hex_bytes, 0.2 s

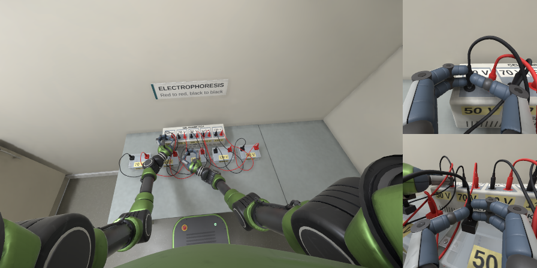R -88 871 445, -43 -4 90, 90 -6 42, 3, tips 0 -9 126, 12 11 131, -12 10 130. L -229 833 533, -9 9 99, 99 10 8, 2, tips 0 9 126, 12 -11 130, -12 -11 130. Base. Camera 1783, 0 84 55, 100 0 0

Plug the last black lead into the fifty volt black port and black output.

7BE7EE7F480380F806FFF8008008008008008008008008007BA802808800800800FFF800800800800800800800800800800800800
